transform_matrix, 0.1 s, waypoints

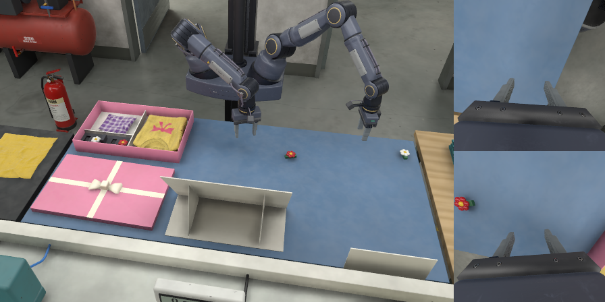R 454 105 107, 0 0 -100, 37 -93 0, 63. L 363 586 107, 0 0 -100, -99 -16 0, 63. Base. Camera 1727 238 1213, -72 -12 -69, -17 99 0
right matrix: 0.928 0.373 -0.003 0.454 0.373 -0.928 -0.002 0.105 -0.003 0.001 -1.000 0.107; gripper: 0.063
left matrix: 0.163 -0.987 -0.001 0.363 -0.987 -0.163 -0.005 0.586 0.004 0.002 -1.000 0.107; gripper: 0.063
base: 0.000 0.000 0.000

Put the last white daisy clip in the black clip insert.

right matrix: 0.932 0.363 0.002 0.454 0.363 -0.932 0.002 0.104 0.002 -0.001 -1.000 0.107
left matrix: 0.163 -0.987 -0.001 0.363 -0.987 -0.163 -0.004 0.586 0.004 0.002 -1.000 0.108
base: 0.000 0.083 0.000
